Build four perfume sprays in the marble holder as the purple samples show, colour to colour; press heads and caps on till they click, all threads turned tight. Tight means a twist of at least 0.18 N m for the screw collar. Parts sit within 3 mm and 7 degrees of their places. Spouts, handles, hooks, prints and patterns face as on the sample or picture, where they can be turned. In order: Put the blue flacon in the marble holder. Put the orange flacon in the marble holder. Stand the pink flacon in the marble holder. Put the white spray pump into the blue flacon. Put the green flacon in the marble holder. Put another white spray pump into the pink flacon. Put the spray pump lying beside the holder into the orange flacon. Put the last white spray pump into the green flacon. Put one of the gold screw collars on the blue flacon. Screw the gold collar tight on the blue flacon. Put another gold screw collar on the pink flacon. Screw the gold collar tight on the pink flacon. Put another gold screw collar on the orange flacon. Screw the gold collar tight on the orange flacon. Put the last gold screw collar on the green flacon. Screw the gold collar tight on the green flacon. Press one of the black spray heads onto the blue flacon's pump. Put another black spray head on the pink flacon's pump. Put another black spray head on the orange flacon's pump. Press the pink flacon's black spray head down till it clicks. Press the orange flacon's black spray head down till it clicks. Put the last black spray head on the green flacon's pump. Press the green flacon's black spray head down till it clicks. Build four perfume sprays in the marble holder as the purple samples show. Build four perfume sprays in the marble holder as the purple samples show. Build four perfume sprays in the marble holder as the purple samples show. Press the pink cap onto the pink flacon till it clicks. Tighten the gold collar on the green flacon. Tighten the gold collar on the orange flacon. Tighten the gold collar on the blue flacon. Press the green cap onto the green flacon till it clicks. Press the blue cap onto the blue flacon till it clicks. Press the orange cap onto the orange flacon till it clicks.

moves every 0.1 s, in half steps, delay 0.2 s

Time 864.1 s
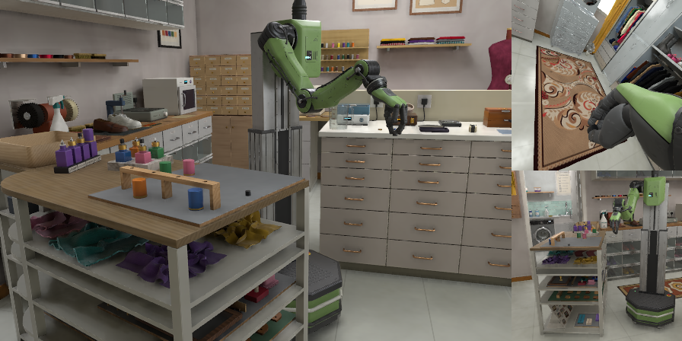C514 R608552603503600495558495419006t514536624i525557626m506557625r490537562e551533672

B443501502
B448501503
B454501502
B460500503
B466500503
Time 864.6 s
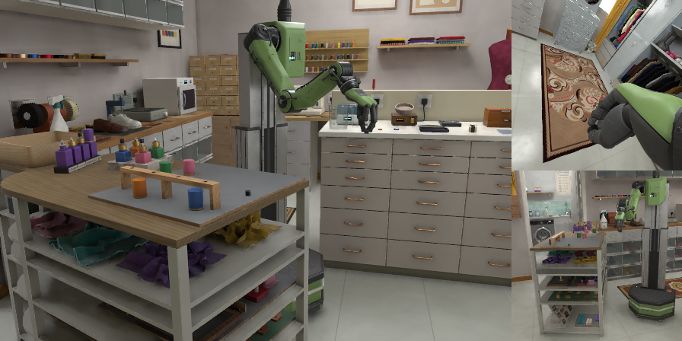C514 R591553624503600496558495419006t514536624i525557626m506557625r490537562e531535697

B473500503
B480500500
B487500501
B494500500
B498500495
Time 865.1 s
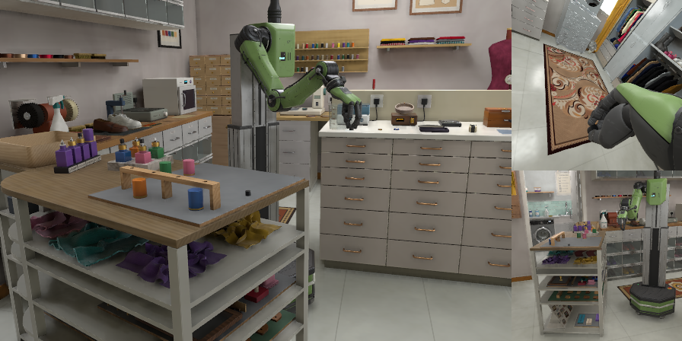C514 R582552637503600496558495419006t514536624i525557626m506557625r490537562e521535710

B501500487
B501500478
R493500500 B501500469
R491498503 B500500461
B500500453
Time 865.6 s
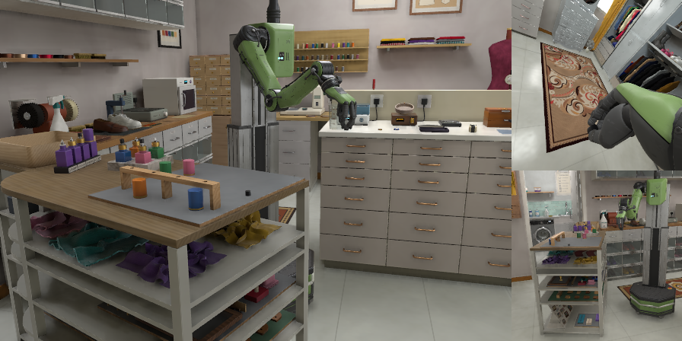C514 R577552635502600496556495417006t514536624i525557626m506557625r490537562e518535711

R496502502 B500500447
B500500440
R494502501 B500500434
B500500429
B501500424
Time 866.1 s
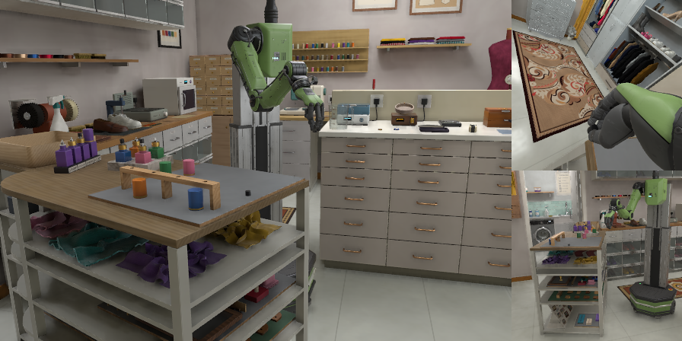C514 R545552626501600495539495408006t514536624i525557626m506557625r490537562e503535711

R495498504500502500500 B500500420
B500500415
B500500414
B501500412
B500500411
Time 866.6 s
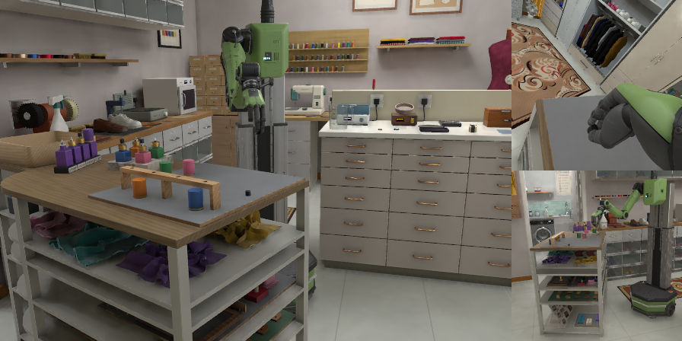C514 R495552622500600495512495401006t514536624i525557626m506557625r490537562e479535716

B500500412
B500500413
B501500415
B500500417
B500500421
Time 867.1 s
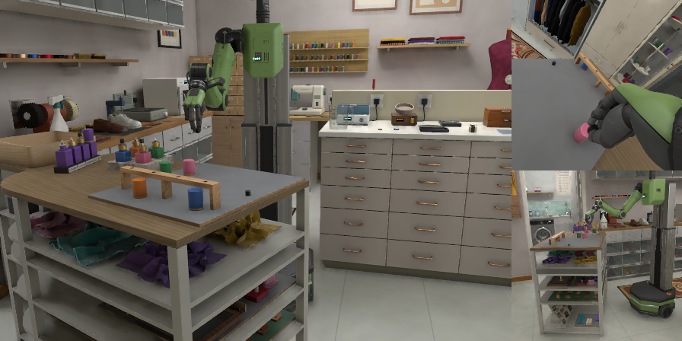C514 R442552635499600495481495402006t514536624i525557626m506557625r490537562e456535729

B499500424
R477510498 B500500430
B501500438
B501500444
R467500519 B501500451
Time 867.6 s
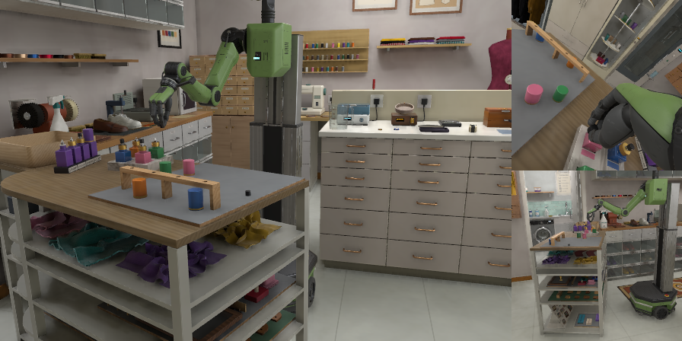C514 R407551657496600496455495411006t514536624i525557626m506557625r490537562e438534744

R481492523498498499500 B500500460
R480496518 B500500468
B500500477
R473510501 B500500485
R483508496500498500500
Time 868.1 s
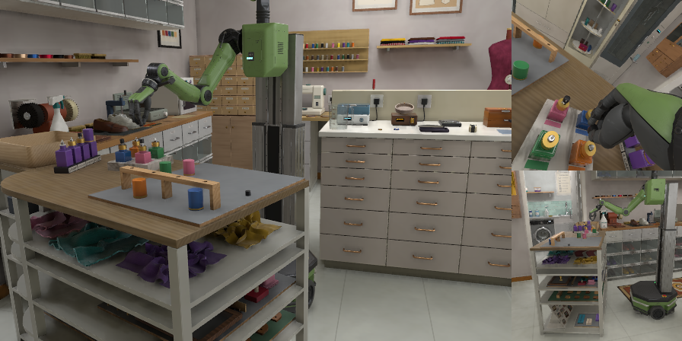C514 R385551677497600496442495418006t514536624i525557626m506557625r490537562e430533756

hold
R504504488
hold
hold
hold
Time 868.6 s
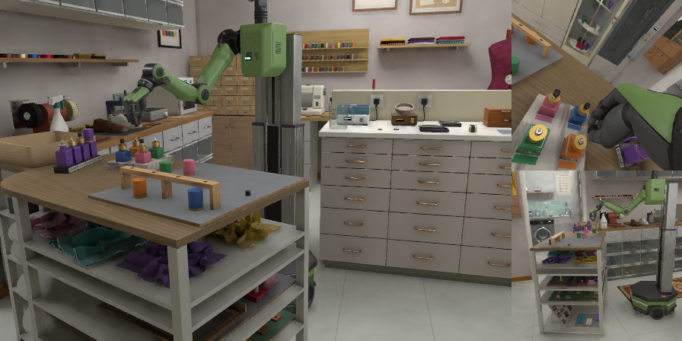C514 R381551679496600496442494419006t514536624i525557626m506557625r490537562e428532757

hold
hold
hold
hold
hold
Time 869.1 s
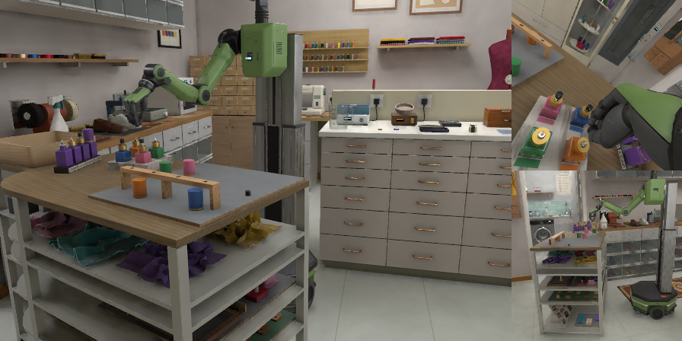C514 R382552677496600496442494419006t514536624i525557626m506557625r490537562e429533758

R477512516500502500500
R471520521
R468530522502504501500
R469534517
R478534511
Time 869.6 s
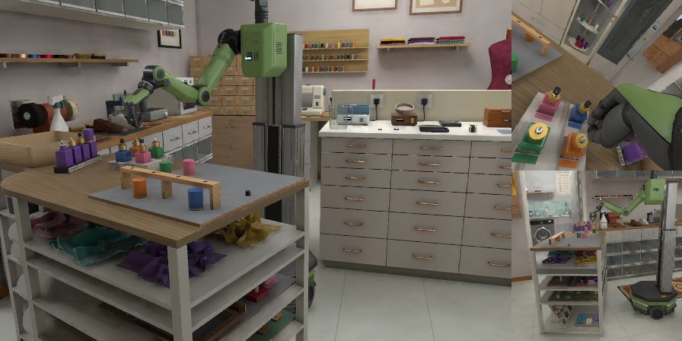C514 R380554680496600496441494420006t514536624i525557626m506557625r490537562e429534759

R485528504
R493520500
hold
hold
hold
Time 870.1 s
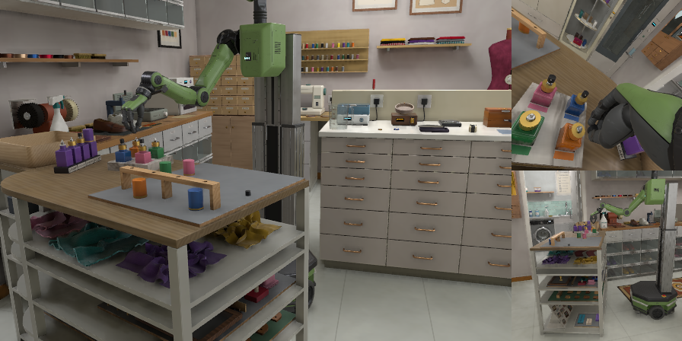C514 R376559683495600497440494420006t514536624i525557626m506557625r490537562e428535761

hold
hold
R495504497
R492506494
R491508491
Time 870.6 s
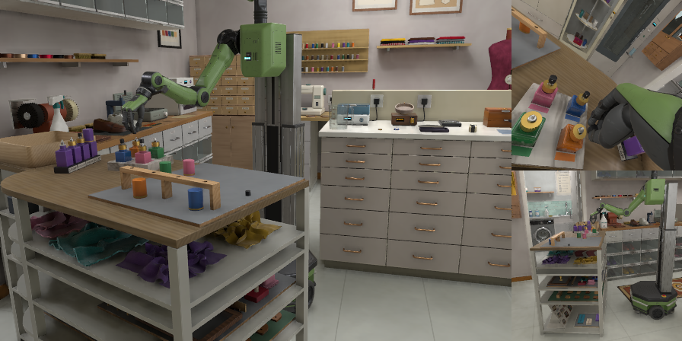C514 R377559682495600497440494420006t514536624i525557626m506557625r490537562e428535761

R493508493
hold
hold
hold
R508506489500500497500
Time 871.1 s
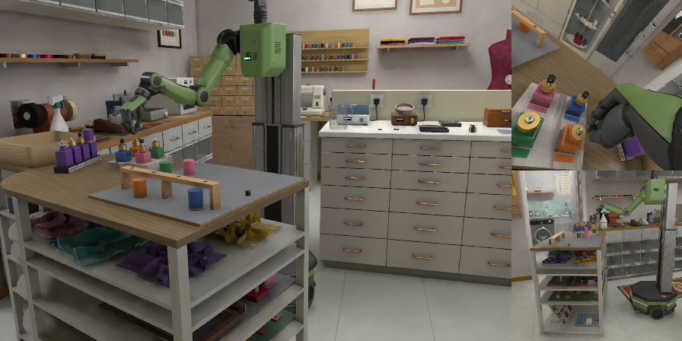C514 R376560682495600497440495420006t514536624i525557626m506557625r490537562e427534760

R517508483498498496500
R514512483
R505512489
R499512494
R498510496
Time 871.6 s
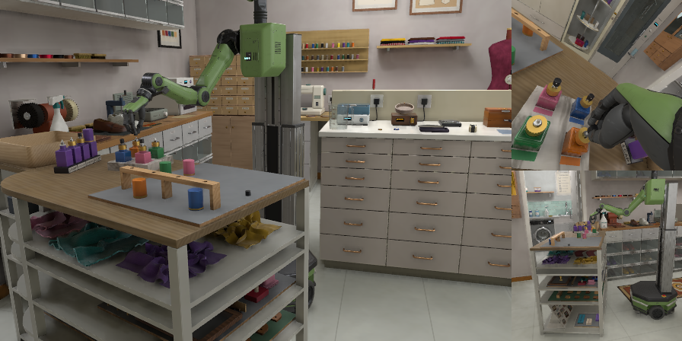C514 R379561680497600496440495420006t514536624i525557626m506557625r490537562e429534760

R497508498
hold
hold
hold
hold
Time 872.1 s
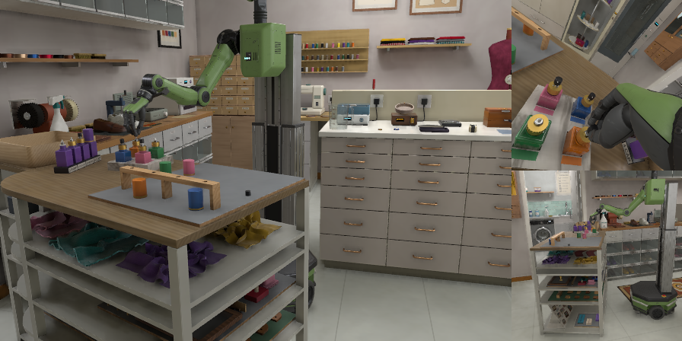C514 R379562680497600496440495420006t514536624i525557626m506557625r490537562e429535760

hold
hold
R497504493
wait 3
R498502496
R498500499
R498504499
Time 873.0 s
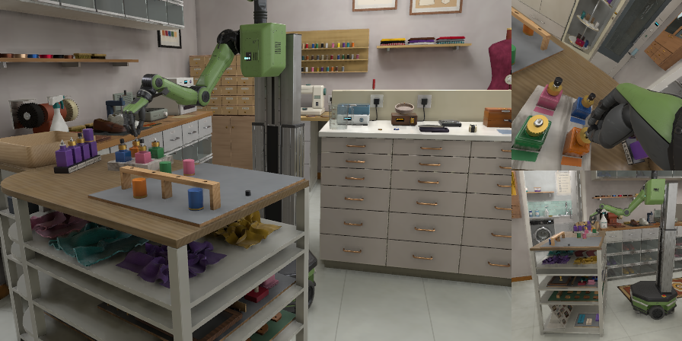C514 R379562679497600496440495420006t514536624i525557626m506557625r490537562e429534759

R497508498
hold
hold
hold
R498508496
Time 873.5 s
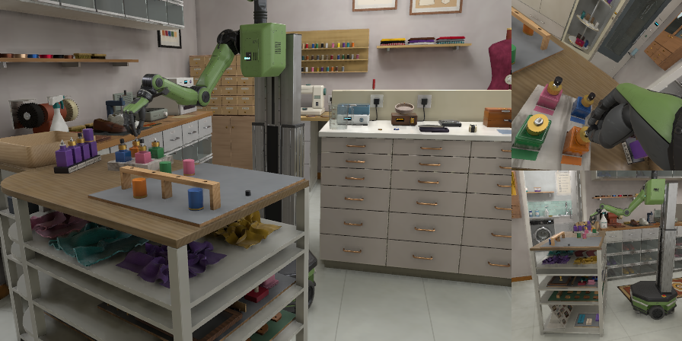C514 R379562680497600496440495420006t514536624i525557626m506557625r490537562e429535760

R498510496
R498514496
R498512496
hold
hold
hold
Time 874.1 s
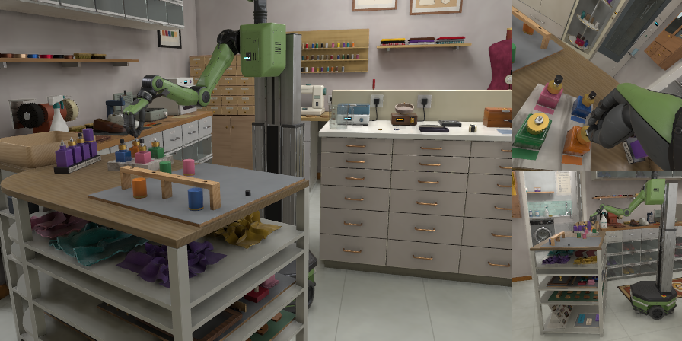C514 R379563680497600496440494420006t514536624i525557626m506557625r490537562e429535760

R498510496
R498514496
R498516496
R498518496
R498520496
R498520496
R498520496
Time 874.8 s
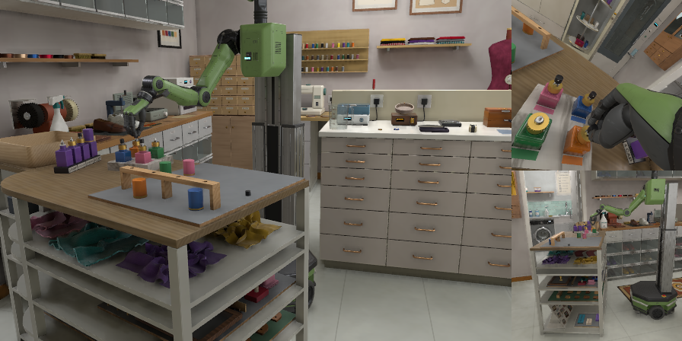C514 R379563680496600495440494420006t514536624i525557626m506557625r490537562e429535760

hold
hold
R498512496
R498508496
R498506496
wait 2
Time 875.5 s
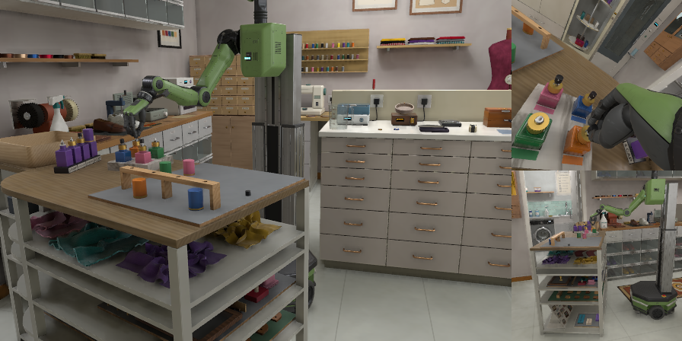C514 R379563680497600495440494420006t514536624i525557626m506557625r490537562e429535760

hold
Rt502510497i498494498m500496498r500499501
Rt500499500i500499500m500499500r500500501
Rt500498500i500501500m500501500r500501500
Rt500498500i500503500m500503500r500501499
Rt500497500i500504500m500504500
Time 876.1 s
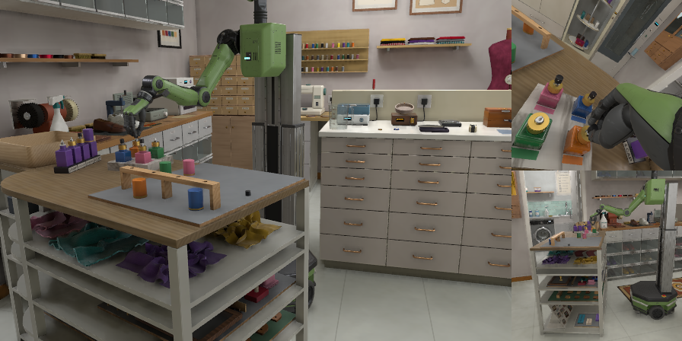C514 R379563680497600496440494420008t514535624i525557626m506557625r490537563e429535760

Rt501493500i500510499m500508500r500500501
Rt501492500i499509499m500509500r500501502
Rt501495500i499506499m500506500r500502503
hold
hold
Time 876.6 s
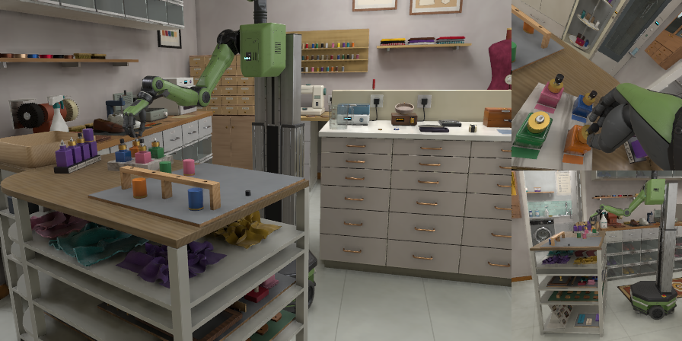C514 R379564680497600496440495420024t515527624i525567626m506566625r490538563e429535760

Ri500499500r500501501
hold
hold
hold
hold
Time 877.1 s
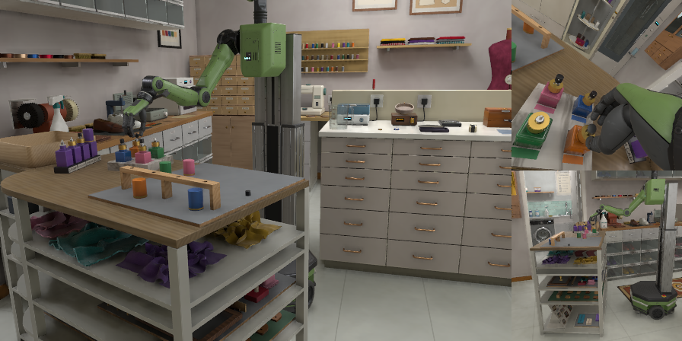C514 R379564680497600496440495420028t515525624i524568625m506568625r490540566e429535760

hold
hold
hold
hold
hold
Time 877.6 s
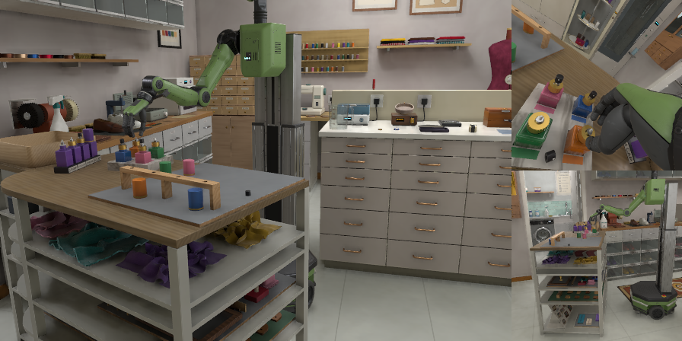C514 R379563680497600496440495420028t515525624i524568625m506568625r490540566e429535760

hold
hold
hold
hold
R496494495
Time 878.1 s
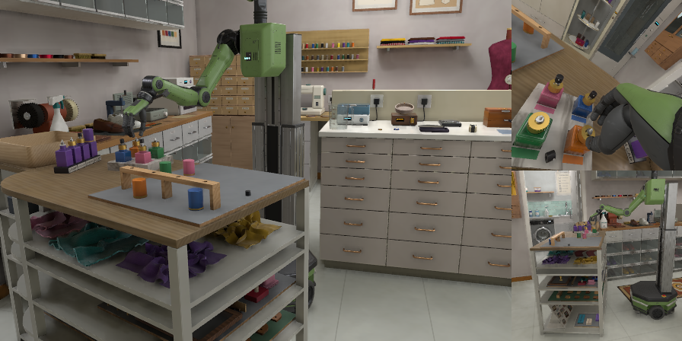C514 R379563680497600496440495420028t515525624i524568625m506568625r490540566e429535760

R496486495
R496488495
hold
R498504496
hold
R498502496
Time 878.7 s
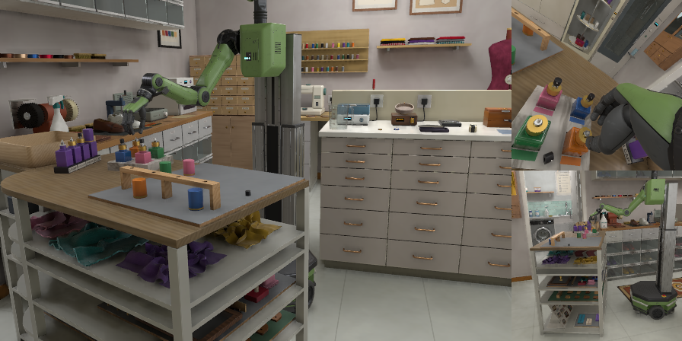C514 R379561680497600496440495420028t515525624i524568625m506568625r490540566e429534760

R498496496e506502512
R498480496e506488512
R498464496e508474510
R498452496e506466509
R498450496e506464509
R496454495e506466509
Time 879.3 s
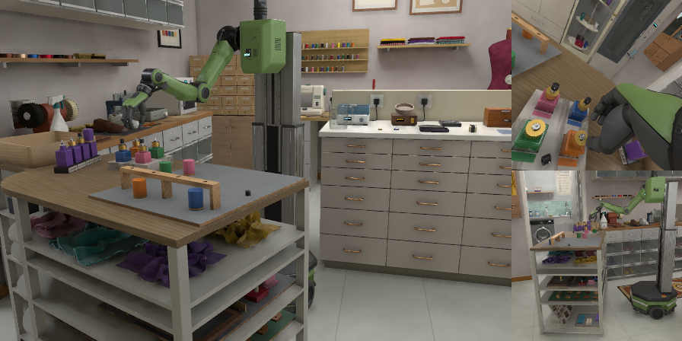C514 R379555680497600496440495420028t515525624i524568625m506568625r490540566e429530760

R496460495e508468510
R498462496e508468510
R499464494e508468513
R499474494e510470514
hold
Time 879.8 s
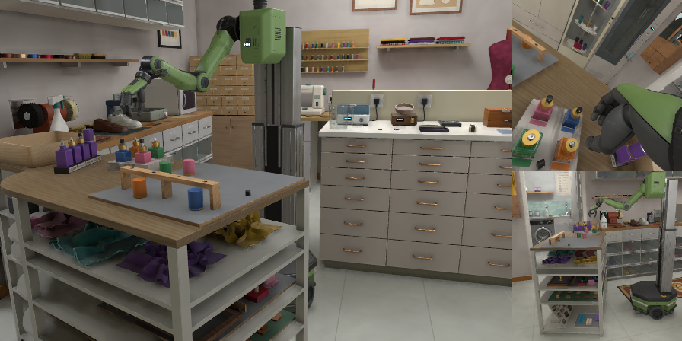C514 R379542680497600496440495420028t515525624i524568625m506568625r490540566e429518759

R498502496
hold
hold
hold
hold
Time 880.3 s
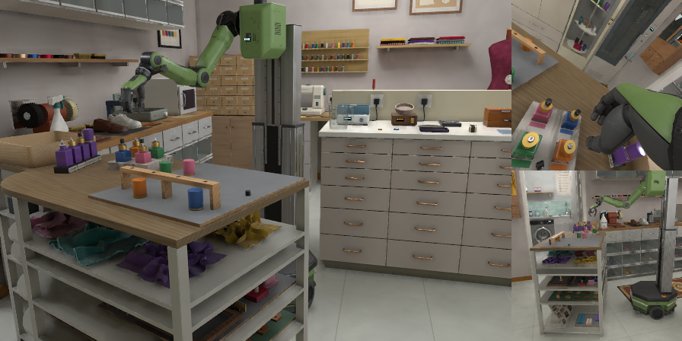C514 R379540680497600496440495420028t515525624i524568625m506568625r490540566e429513760

Rt500496501i499506502m500496498
R496504495t500485502i498518503m499484486
Rt500473501i494529500m499477469
Rt500469498i493529497m500483459
Rt500478497i494519496m501493468
Rm501498485
Rm500499494
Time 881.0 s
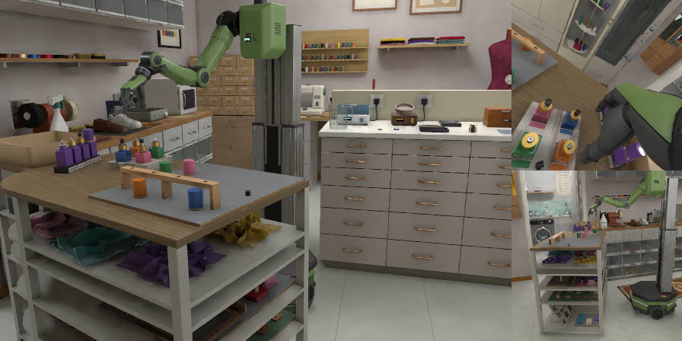C514 R379540680497600496440495420057t515499626i518597626m505544592r490540566e429513759

Rm500500497
Rt500499500
hold
B500500504
B500500512
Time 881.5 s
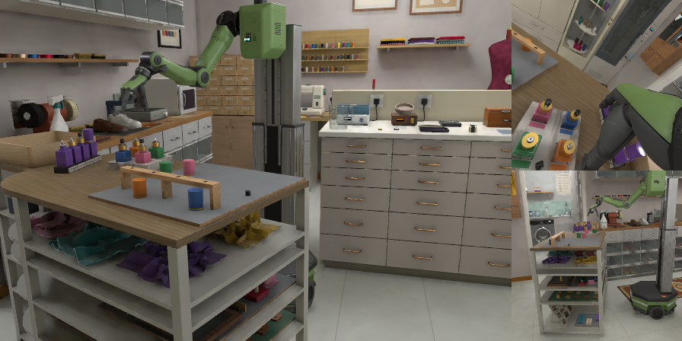C514 R379539680497600496440495420072t515488623i515604624m506543574r490540566e429513759

B500500523
B500500534
R500504493 B500500543
R500504493 B500500551
R500504493 B500500559
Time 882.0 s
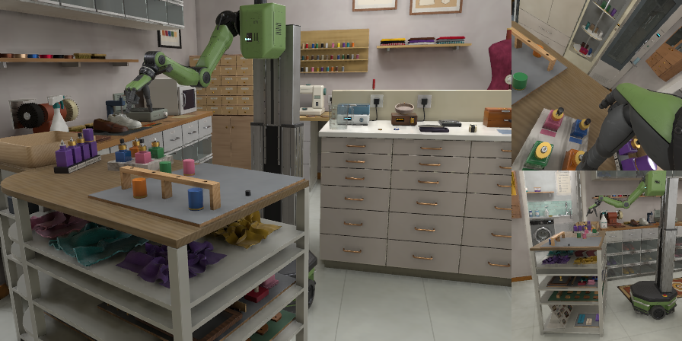C514 R387539671497600495446495416071t515488623i515604624m506543574r490540566e431513755

B500500566
B500500572
B500500577
R498504499 B500500584
B500500587
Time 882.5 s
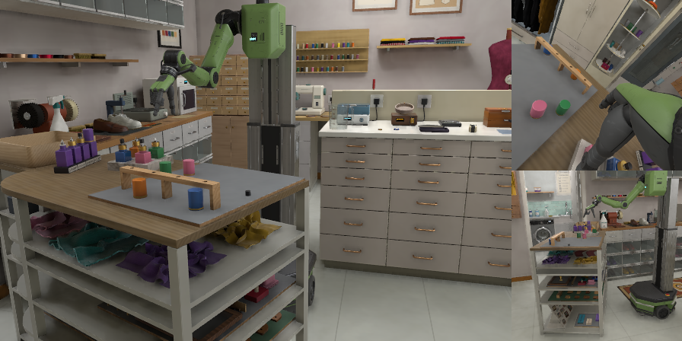C514 R420540646498600495466495406071t515488623i515604624m506543574r490540566e442513740

B500500587
B500500587
B500500586
R500500500500498500500 B500500585
R513496506 B500500582
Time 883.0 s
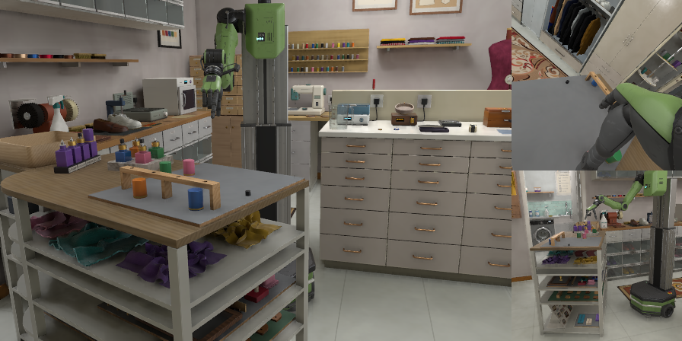C514 R468540626501600495496495400071t515488623i515604624m506543574r490540566e463515725

B500500578
R496490517 B500500572
B500500565
B500500558
B500500550
